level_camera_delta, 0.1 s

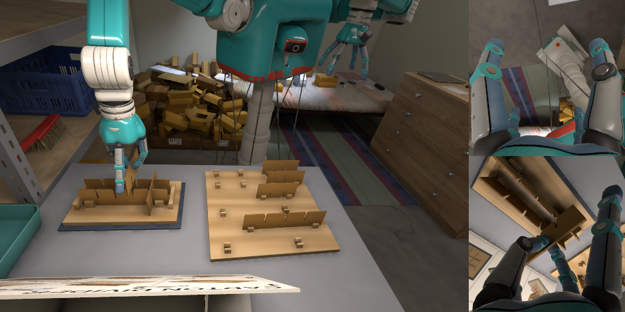R -203 352 427, 0 100 2, 100 0 9, 0, tips 0 -4 123, 85 0 117, 0 7 123, -81 0 120. L 351 187 763, 0 100 0, -75 0 -67, 126, tips 0 73 123, 73 0 123, 0 -73 123, -73 0 123. Base. Camera 486, 5 58 81, 100 -9 0

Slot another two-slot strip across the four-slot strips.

R499504499500500500500t500512492i500500500m500484489r496500497 L500500500
